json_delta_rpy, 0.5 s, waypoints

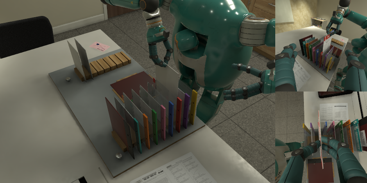R 377 65 349, 7 47 -88, 99 -15 -1, 0, tips 0 -7 144, 12 6 146, -12 6 145. L 328 334 403, 40 -87 -27, -89 -44 9, 126, tips 0 75 145, 12 -74 147, -12 -74 147. Base. Camera 992 632 947, -48 -57 -67, -76 65 0

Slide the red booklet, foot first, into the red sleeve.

{"right": {"position": {"x": -8.7, "y": 0.3, "z": -85.3}, "rotation": {"roll": 0.5, "pitch": 0.3, "yaw": 0.1}, "thumb": {"thumb_x": 0.0, "thumb_y": 13.0, "thumb_z": -7.0}, "index": {"index_x": 0.0, "index_y": -11.5, "index_z": -5.5}, "middle": {"middle_x": 0.0, "middle_y": -10.0, "middle_z": -4.5}}, "left": {"position": {"x": -0.5, "y": 0.1, "z": -0.4}, "rotation": {"roll": 0.1, "pitch": 0.2, "yaw": 0.1}}, "base": {"forward": 0.1, "left": 0.0, "turn_left": 0.0}}
